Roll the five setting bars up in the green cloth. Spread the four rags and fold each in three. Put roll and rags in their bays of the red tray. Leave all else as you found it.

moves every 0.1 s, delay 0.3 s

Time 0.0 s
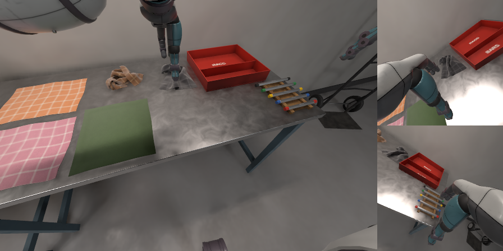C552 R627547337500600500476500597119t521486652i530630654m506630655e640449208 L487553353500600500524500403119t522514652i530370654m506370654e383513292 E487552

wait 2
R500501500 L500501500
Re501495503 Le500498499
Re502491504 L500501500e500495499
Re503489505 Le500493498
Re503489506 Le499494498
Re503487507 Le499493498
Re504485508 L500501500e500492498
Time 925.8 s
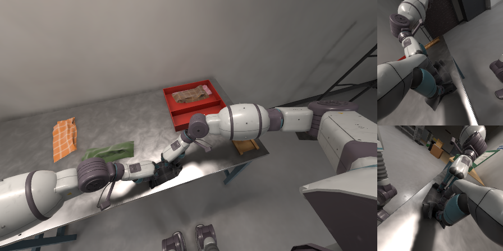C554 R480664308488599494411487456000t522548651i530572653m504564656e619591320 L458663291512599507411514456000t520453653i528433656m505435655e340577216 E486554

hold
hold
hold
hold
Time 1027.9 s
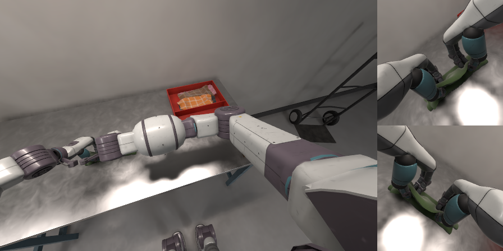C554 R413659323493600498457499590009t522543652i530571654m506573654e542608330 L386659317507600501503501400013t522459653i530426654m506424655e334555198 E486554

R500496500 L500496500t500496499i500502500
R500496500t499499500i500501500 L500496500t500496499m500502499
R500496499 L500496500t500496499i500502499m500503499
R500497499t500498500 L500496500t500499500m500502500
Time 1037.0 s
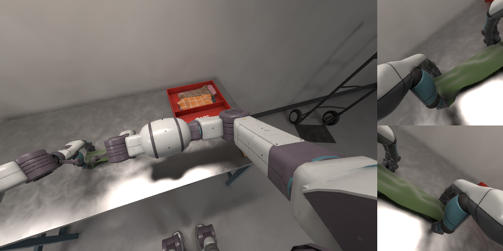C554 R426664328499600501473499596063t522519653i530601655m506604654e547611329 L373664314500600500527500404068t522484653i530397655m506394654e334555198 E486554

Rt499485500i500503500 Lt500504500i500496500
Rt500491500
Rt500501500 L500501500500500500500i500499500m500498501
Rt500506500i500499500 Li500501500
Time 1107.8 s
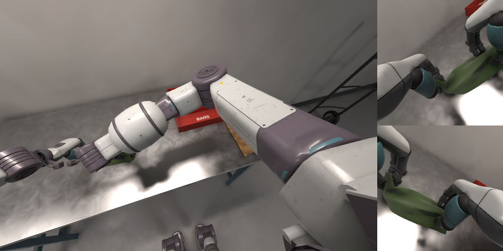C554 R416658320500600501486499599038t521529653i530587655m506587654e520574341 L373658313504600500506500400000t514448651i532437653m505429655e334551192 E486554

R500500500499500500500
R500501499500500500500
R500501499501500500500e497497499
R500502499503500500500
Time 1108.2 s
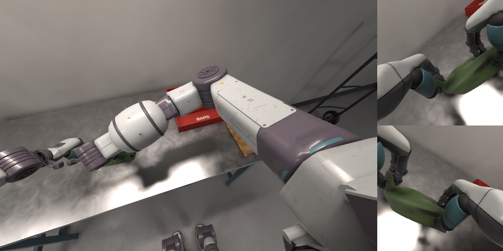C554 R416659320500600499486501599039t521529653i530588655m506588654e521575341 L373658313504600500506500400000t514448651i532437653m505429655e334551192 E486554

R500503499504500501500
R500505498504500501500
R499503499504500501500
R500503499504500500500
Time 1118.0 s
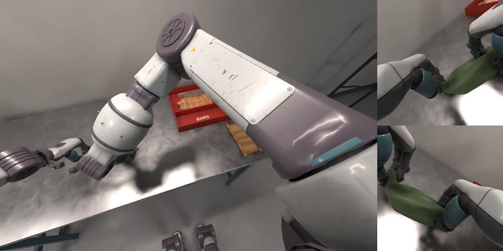C554 R416661320499600508487491599040t521528653i530588655m506588654e499543338 L373658314504600500506500400000t514448651i532437653m505429655e334551193 E486554

hold
Rt501502499
hold
hold
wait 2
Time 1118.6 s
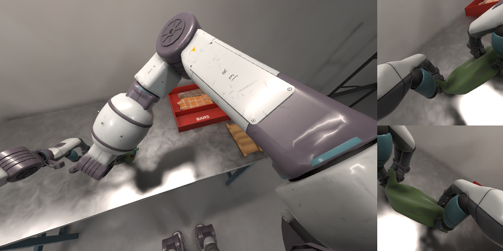C554 R416661320499600508487492599040t521528654i530588655m506588654e499543338 L373658314504600500506500400000t514448651i532437653m505429655e334551193 E486554

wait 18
Rt500502500
hold
Ri499500500
hold
hold
hold
Ri501500500
hold
hold
Ri500499500e504506502
R500504501498500500500t501508499i500495499m500498500e508510504
R500503502497500500500t501517497i500489498m500494499e512513506
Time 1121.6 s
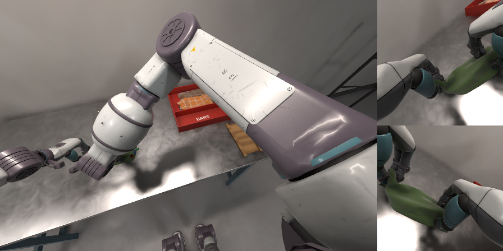C554 R416661320499600508487492599039t521528653i530588655m506588654e499543338 L373658314504600500506500400000t514448651i532437653m505429655e334551193 E486554

R500503502497500500500t503528492i500483495m500491497e513514506
R500503503497500500500t503531490i500482495m500489497e512515505
R500503504t503523492m500491497e512514504
R499502504498500500500t501514496i499491498m500494499e512513504
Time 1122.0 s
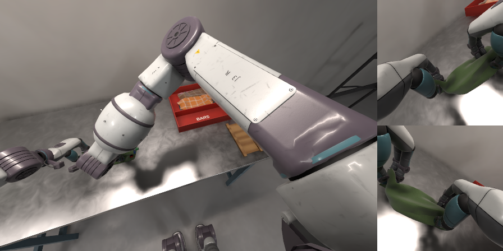C554 R416661319499600506487494599027t521536652i530580653m506585654e501545339 L373658314504600500506500400000t514448651i532437653m505429655e334551193 E486554

R499502503498500500500t501506499i499493499m500498501e511514503
R500501503498500500500t501507499i499490498m500498501e511514503
R500501502t501510497i500490497m500497500e510514502
R500502502t502512496i500489497m500496500e508514502
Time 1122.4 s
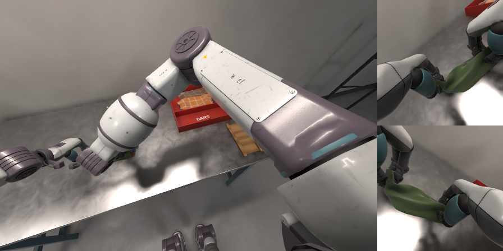C554 R416661320499600503487497599004t523551648i530575652m506576651e506550341 L373658314504600500506500400000t514448651i532437653m505429655e334551192 E486554

R500501502500500500500i500489497m500496500e508514501
R500501502t502515495i500487496m500495500e508514501
Rt502516494e508513500
R500502502t502515495e507514500
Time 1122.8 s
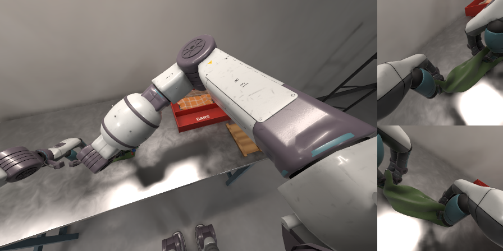C554 R416661321500600502487498599001t522551649i529572652m506573651e510555342 L373658314504600500506500400000t514448651i532437653m505429655e334551192 E486554

R500501502t502513496i500489497e508513500
R500501502t502517494i499487495m501495499e506511500 Lt510476491i497513494m501511495
R500501502t503521491i499485494m501494498 Li497514494
R500502502t503523490i499483493m501493498 Lt509480493i497511495m501510496
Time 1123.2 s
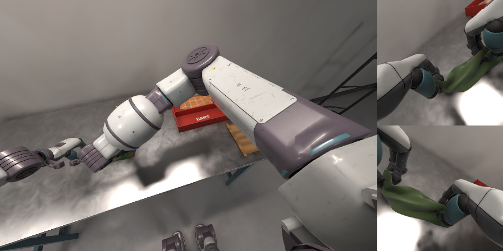C554 R416661322500600502487498599000t522550650i530571653m506571652e513561343 L373658314504600500506500400000t514448651i532437653m505429655e334551193 E486554

R500501503m500494498 Lt509479492i497513495m502511495
Lt509480493i497512495
R500500502m500494498 Lt509487496i498508497m501508497
Lt509485495i498509496m501509496
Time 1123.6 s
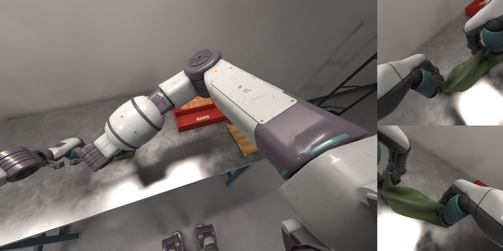C554 R416661322500600502486498599000t522551650i529570653m507570652e515563343 L373658314504600500506500400000t514448651i532437654m505429655e334551193 E486554

R500499501m500494498 Lt508488496i498507497m501508496
R500499500i500483493
R500498500
Rt503516494i500487495m500496499
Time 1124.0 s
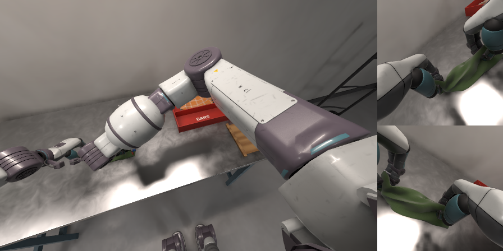C554 R416661323500600502486498599000t522551650i529570653m506569652e515563343 L373658314504600500506500400000t514448652i531436654m505429656e334551193 E486554

Rt502510497i501491497m500499500 Lm500508497
Rt501506499i501493499m500500501 Lt509487496
Ri500493498 Lt509486496i499508497
Rt501507498i500492498 Lt509485495i499509496m501508496
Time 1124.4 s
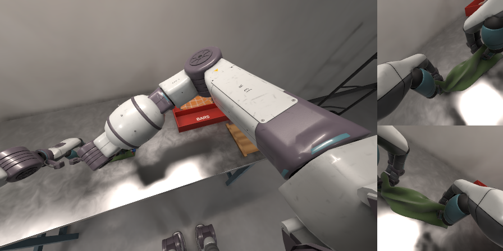C554 R416660323500600502486498599000t522551650i529571653m506568652e515563343 L373658314504600500506500400000t514449652i530436654m506429655e334551193 E486554

Rt501509497i500492497m500498499 Lt509484495m501509496
hold
Lt510483495i499510496
R500499500 Lt510482494
R500498500 Li499511496
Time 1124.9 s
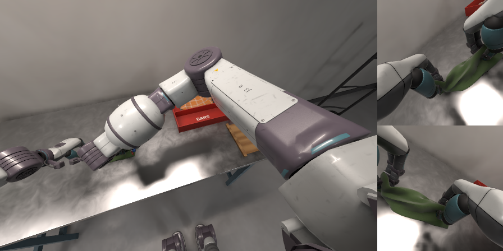C554 R416660323500600502487498599000t522550651i530571654m506569653e515563343 L373658314504600500506500400000t513449652i530436654m505430655e334551193 E486554

R500497500 Lt510481493i499511495
R500496500 Li499512495m501510495
R500496500 Lt510480493
R500496499 Lt510479493
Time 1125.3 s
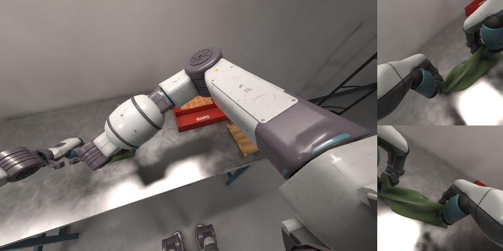C554 R416660323500600502487498599000t522550651i530570654m506569653e515562343 L373658314504600500506500400000t513449652i530436654m505429656e334551193 E486554

R500496499 Lt510479492i499513494
R499495500 Lt510478492m502511495
R499495500 Li499514494
R500495500t502512496i499490496m500497499 Lt510477491
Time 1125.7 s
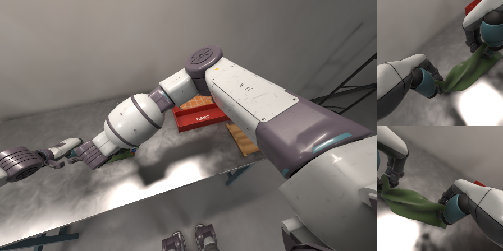C554 R416658323500600502487498599000t522550651i530570654m506569653e515562343 L373658314504600500506500400000t513449652i530436654m505430655e334551193 E486554

R500494499t502515495i499488496m500496499
R500494500t502518493i499486494m501495498 Lt510476490i498514493m501512494
R500495500t503521491i499483493m501495498 Lt510475490i498515493
R500495500t503524489i499481492m501494497e499494501
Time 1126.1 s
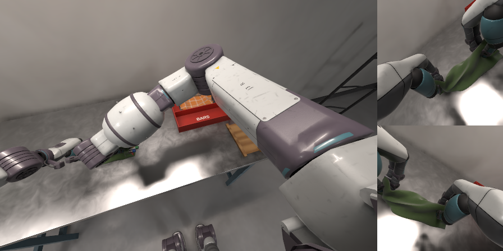C554 R415656323500600502487498599000t522551651i530570654m506569653e515561343 L373658314504600500506500400000t514448652i531437654m506429656e334551193 E486554

R500495500t504525489i500480492m500493497 Lt510474490m501513494
R500494500 Lt510474489i497516493
R500496500 Lt510473489
R500496500 Li498517492
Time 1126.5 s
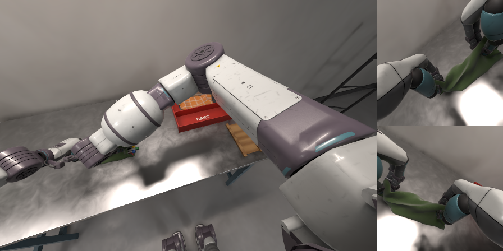C554 R415654322500600501487499599000t521552651i529571654m506568652e515559344 L373658314504600500506500400000t514448652i531437654m506429656e334551193 E486554

R500496500 Lt511472488
Lt511471488i498518492m501514494
R500498499 Lt509472487i493514493m501514493
R500498499 Lt509472487i492512494
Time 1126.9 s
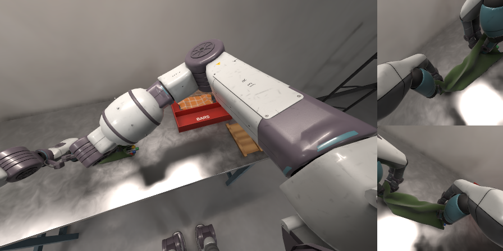C554 R415652323500600502487498599000t522552651i531570654m506567652e515558344 L373658314504600500506500400000t513448652i530436654m505429656e334551193 E486554

Lm501514493
Li495516492
hold
hold
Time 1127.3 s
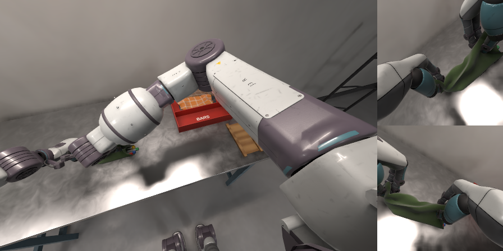C554 R415651322500600502487498599000t522552651i532570654m506567652e515558344 L373658314504600500506500400000t515446651i534439653m505430655e334551192 E486554

hold
R500499500
R500498500
R500496500 L499501500
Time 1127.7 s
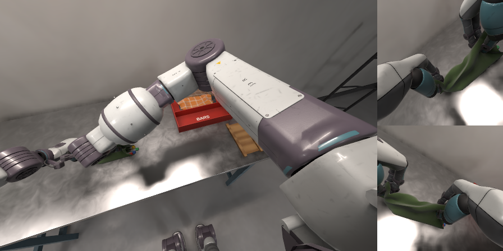C554 R415651322500600502487498599000t522552651i532570654m506567652e515558344 L373658314504600500506500400000t514446651i532438653m504430655e334551192 E486554

R500495500
R500495500
R500495500 L500501499
R500494500 L499501499
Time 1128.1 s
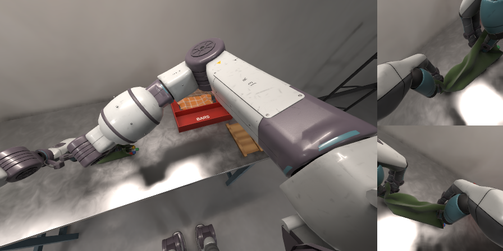C554 R415651322500600502487498599000t522552651i532570654m506567652e515557344 L373658314504600500506500400000t514446651i532438653m504430655e334551192 E486554

R500493500 L499502499
R500493500
R500493500 L499501500
R501492500e500493501 L499501500
